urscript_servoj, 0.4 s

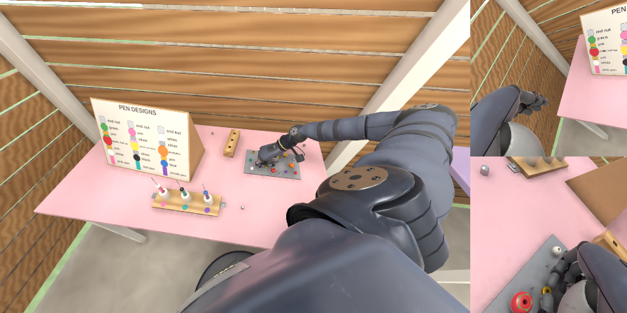R joints 38 86 -76 100 125 -34 -78, 384 -397 7, 0 0 -100, 50 87 0, 2, tips 18 33 106, 19 57 107, 6 44 72, -10 40 64, -22 39 58. L joints 102 76 -60 116 87 -98 38, 445 353 442, 0 0 -100, -100 0 0, 96, tips 15 12 123, 21 -106 124, 4 -106 125, -13 -107 122, -28 -104 102. Torso joints 720. Base. Head -34 52. Camera 113 -42 625, 51 -35 -79, -56 -83 0
servoj([0.6675, 1.4923, -1.3249, 1.7428, 2.1847, -0.5923, -1.3538]) # right
rq_move(249) # right
set_thumb([0.018, 0.033, 0.106]) # right
set_index([0.019, 0.057, 0.107]) # right
set_middle([0.006, 0.044, 0.072]) # right
set_ring([-0.010, 0.040, 0.064]) # right
set_little([-0.022, 0.039, 0.058]) # right
servoj([1.7859, 1.3301, -1.0486, 2.0193, 1.5259, -1.7065, 0.6611]) # left
rq_move(0) # left
set_thumb([0.015, 0.012, 0.123]) # left
set_index([0.021, -0.106, 0.124]) # left
set_middle([0.004, -0.106, 0.125]) # left
set_ring([-0.013, -0.107, 0.122]) # left
set_little([-0.028, -0.104, 0.102]) # left
set_torso([0.720])
set_base([0.000, 0.000, 0.0000])
set_head([-0.5952, 0.9042])

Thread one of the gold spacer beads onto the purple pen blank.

servoj([0.7202, 1.5326, -1.2802, 1.8901, 2.0341, -0.6378, -1.1522]) # right
rq_move(254) # right
set_thumb([0.018, 0.037, 0.105]) # right
set_index([0.019, 0.053, 0.106]) # right
set_middle([0.006, 0.044, 0.067]) # right
set_ring([-0.010, 0.040, 0.061]) # right
set_little([-0.021, 0.040, 0.055]) # right
set_base([0.000, 0.000, 0.0004])
